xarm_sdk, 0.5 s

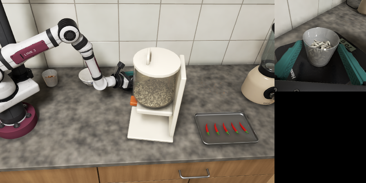R 245 554 58, 26 92 -29, 96 -27 0, 80. Camera 799 -169 808, -46 57 -68, 76 65 3
arm.set_servo_cartesian([244.7, 553.9, 58.2, 179.1, -73.0, 75.0])
arm.set_gripper_position(849)

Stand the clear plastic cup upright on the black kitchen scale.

arm.set_servo_cartesian([225.2, 485.5, 87.5, 180.3, -68.4, 73.7])
